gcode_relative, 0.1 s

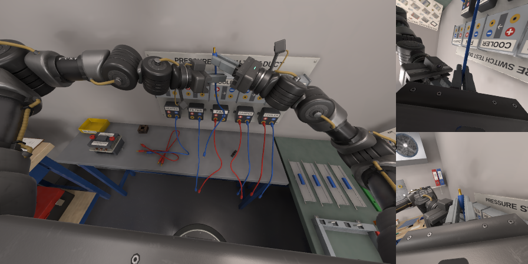R 544 -5 1382, 39 89 23, 92 -40 1, 12. L 556 -26 1323, 49 -85 -21, 87 50 0, 4. Base. Head 6 49. Camera 128 9 1532, 66 6 -75, 10 -100 0

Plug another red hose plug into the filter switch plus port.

T1 G91 G1 X0.0 Y0.0 Z0.0 A0.0 B0.0 C0.0 S0.2
T2 G91 G1 X0.0 Y0.0 Z0.0 A0.0 B0.0 C0.0 S0.4
